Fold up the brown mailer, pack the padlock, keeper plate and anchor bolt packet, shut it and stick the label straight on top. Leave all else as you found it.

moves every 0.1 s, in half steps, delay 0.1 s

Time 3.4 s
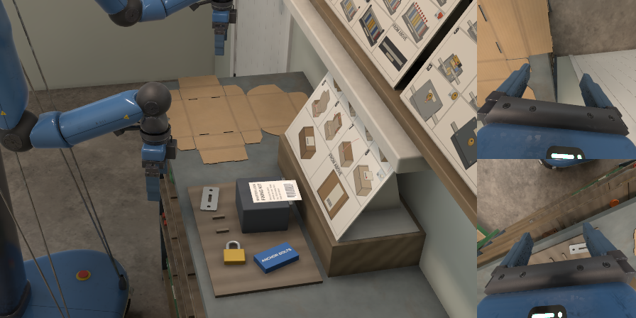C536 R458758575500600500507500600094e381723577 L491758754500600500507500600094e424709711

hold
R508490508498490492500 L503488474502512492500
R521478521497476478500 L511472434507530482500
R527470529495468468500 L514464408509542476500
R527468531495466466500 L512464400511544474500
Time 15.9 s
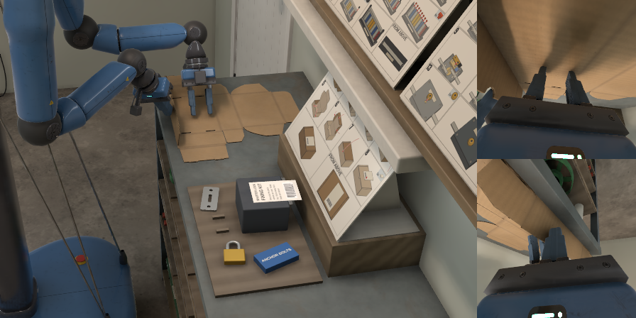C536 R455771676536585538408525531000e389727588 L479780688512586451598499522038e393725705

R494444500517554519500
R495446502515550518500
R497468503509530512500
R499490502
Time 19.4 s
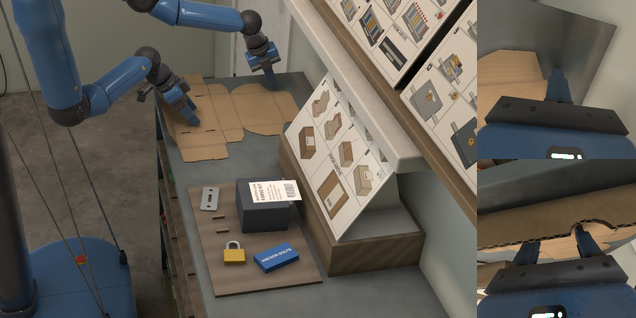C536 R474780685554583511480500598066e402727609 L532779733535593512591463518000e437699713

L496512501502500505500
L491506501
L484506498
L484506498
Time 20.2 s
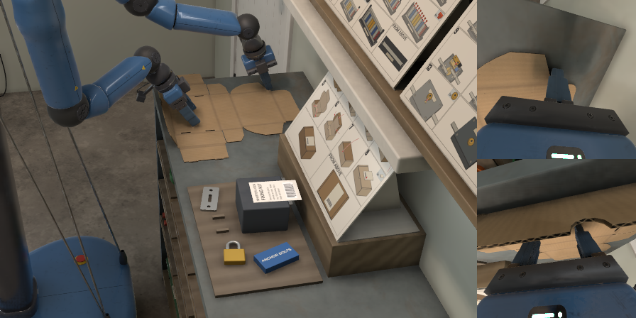C536 R473780685554583511479500598066e402727609 L529780732533593514592465518000e435701712

L486460497493504502500
L477452494487506502500
L467444492479506499500
L449444488472506501500
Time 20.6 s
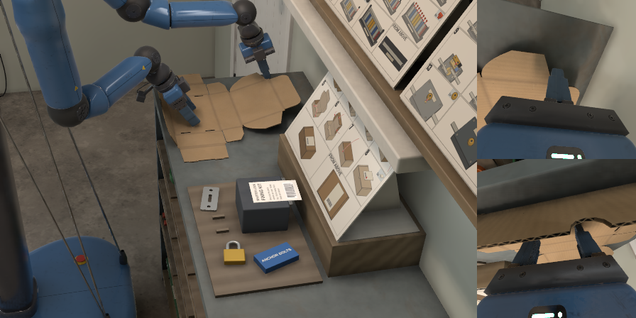C536 R473780685554584512479500598066e402727608 L527769732535593507592464518000e429706713

L432450482469504504500
L419462478466502507500
L409476474466498513500
R503520499499502502500 L404498466470500519500
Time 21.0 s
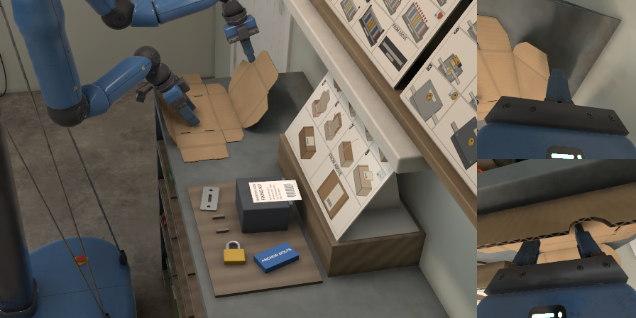C536 R473780685554583512479500598066e402727608 L513756729536592485591468525000e418714715

L402518459476504521500
L415524464482506515500
L420532474488506511500
L429538484491504507500
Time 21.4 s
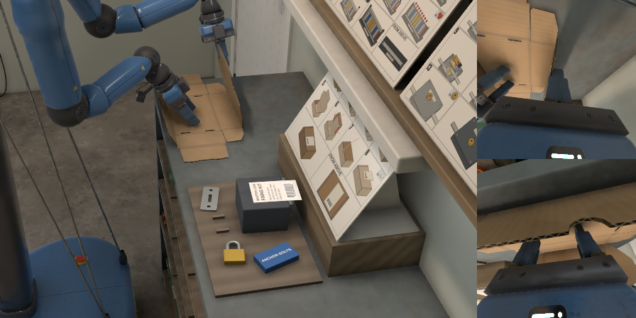C536 R473780685554583512479500598066e402727608 L493758721526592470595482527000e406720714

L443542488492502504500
L465530492
hold
L521492505497500503500
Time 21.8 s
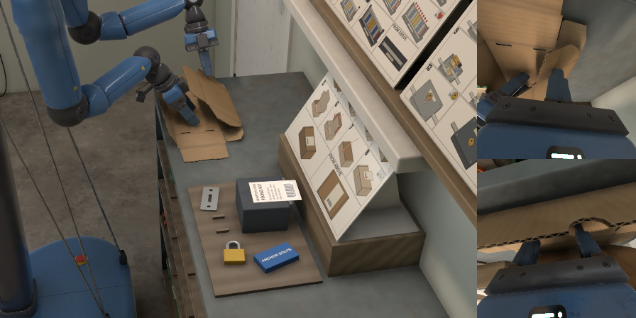C536 R473780685554583512479500598066e402727609 L482764719524591466595485527000e395724711

L555472513492500504500
L583468519492500499500
L596476521491498495500
L596496521491496490500
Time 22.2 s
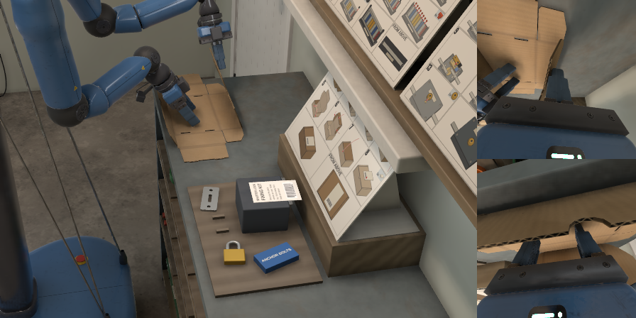C536 R473780685554583512479500598066e402727609 L495759722524589461595486528000e405720715

L589516523491496490513
L558524546487498493500
L517520578480500495540
L478518579484508497540
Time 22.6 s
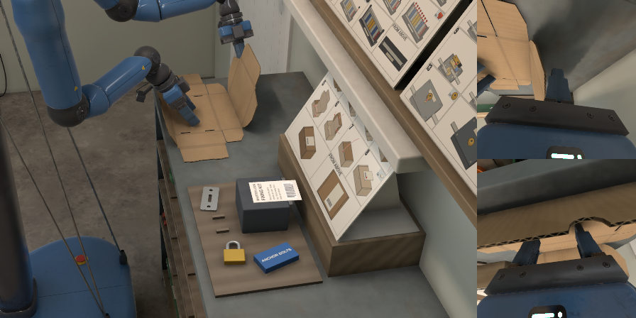C536 R473780685554584512479500598066e402727609 L510762730529583453594484530000e419711723

L452518557494520498540
L458514530500518500540
L483506511502508501527
hold
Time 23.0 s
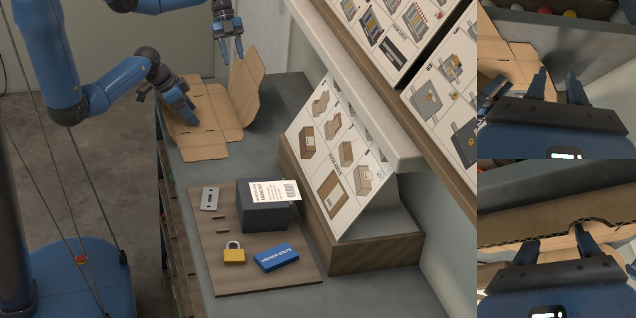C536 R473780685554583512479500598066e402727609 L501764740525581446597484521050e419708731

hold
hold
hold
hold
hold
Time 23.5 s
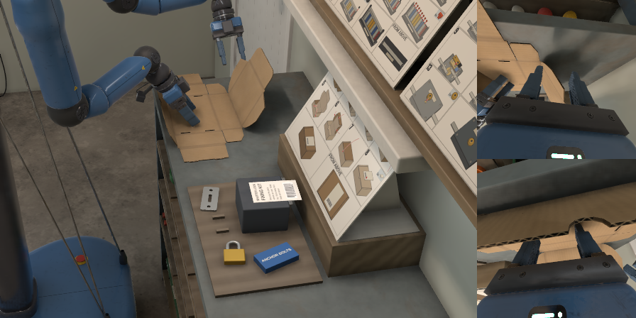C536 R473780685554583512479500598066e402727609 L502764740525581447597484521050e419708731

L504504501
L505506504
hold
hold
hold
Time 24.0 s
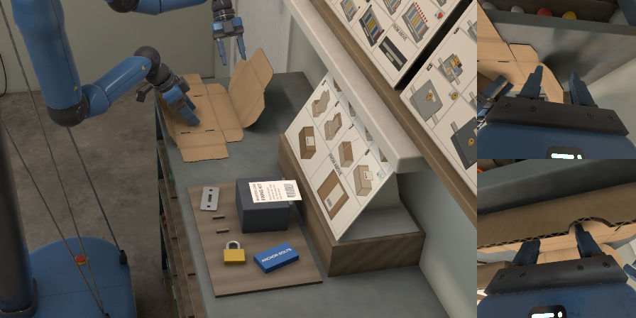C536 R473780685554583512479500598066e402727609 L502765740525581447597484521050e420708731

L502520482498498506500
L501538462498498512493
L496544450497498514500
L495538449497498514480
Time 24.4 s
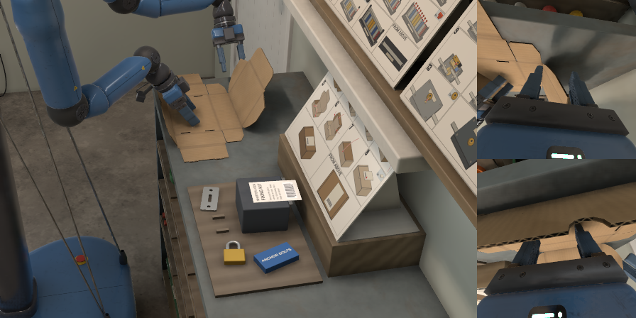C536 R473780685554583512479500598066e402727609 L501771733520582446597491522050e421708728

L490530456497500514500
L487522464497500514464
R501520498 L493512478
hold
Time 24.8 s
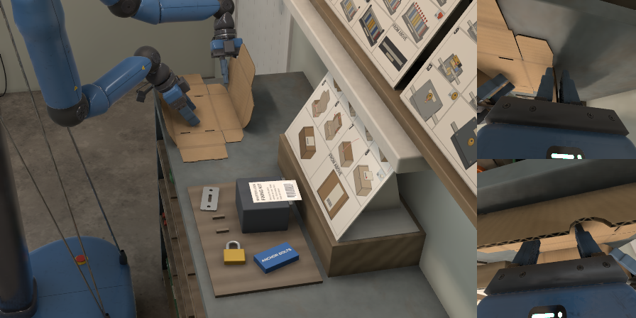C536 R473780684554583511480500598066e402727609 L499775726513582444597500523011e421709726

hold
L505498504
L496476501
L482454498
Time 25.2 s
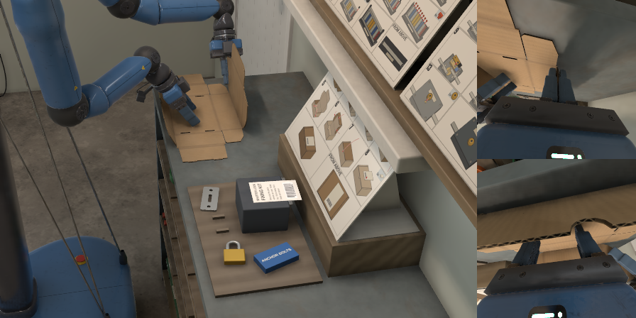C536 R473780685554583511480500598066e402727609 L498773725513582444597500523007e419711724

L468446493499500497500
L458450492499502497500
L449460488499504496500
L441472486499504496500
